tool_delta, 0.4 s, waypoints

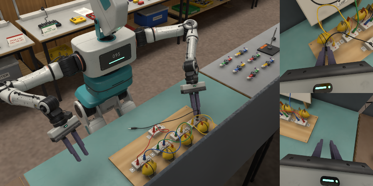R -269 882 675, 44 83 -35, -63 0 -78, 30. L 290 958 1007, 15 81 -57, -97 0 -25, 10. Base. Camera 1035, -1 63 78, 100 2 0

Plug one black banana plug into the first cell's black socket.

R500500500 L497500506500500500490 B500500500
